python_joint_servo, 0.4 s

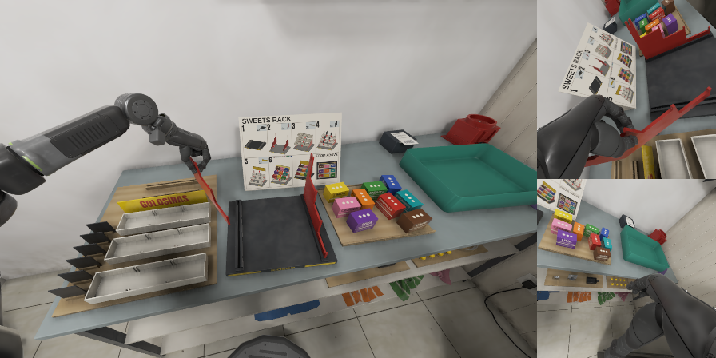R joints 104 138 -70 139 94 -80 19, 166 -478 291, 0 0 -100, 95 -30 0, 96, tips 15 -12 123, 21 106 124, 4 106 125, -13 107 122, -28 104 102. L joints 91 55 -84 85 101 -66 -24, 534 271 221, -5 8 -100, -61 79 9, 1, tips 17 -36 125, 22 -52 123, 8 -51 120, -10 -40 66, -21 -39 60. Torso joints 315. Base. Camera 85 7 612, 73 7 -68, 9 -100 0
right.servo_j([1.813, 2.405, -1.224, 2.429, 1.633, -1.400, 0.328])
right.gripper.move(0.096)
right.move_thumb(0.015, -0.012, 0.123)
right.move_index(0.021, 0.106, 0.124)
right.move_middle(0.004, 0.106, 0.125)
right.move_ring(-0.013, 0.107, 0.122)
right.move_little(-0.028, 0.104, 0.102)
left.servo_j([1.586, 0.961, -1.465, 1.484, 1.770, -1.153, -0.427])
left.gripper.move(0.001)
left.move_thumb(0.017, -0.036, 0.125)
left.move_index(0.022, -0.052, 0.123)
left.move_middle(0.008, -0.051, 0.120)
left.move_ring(-0.010, -0.040, 0.066)
left.move_little(-0.021, -0.039, 0.060)
torso.move(0.315)
base.move(0.000, 0.000, 0.000)

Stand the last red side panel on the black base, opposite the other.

left.servo_j([1.567, 0.844, -1.429, 1.508, 1.846, -1.248, -0.598])
left.gripper.move(0.000)
left.move_thumb(0.019, -0.058, 0.117)
left.move_index(0.020, -0.040, 0.117)
left.move_middle(0.005, -0.041, 0.113)
left.move_ring(-0.010, -0.040, 0.067)
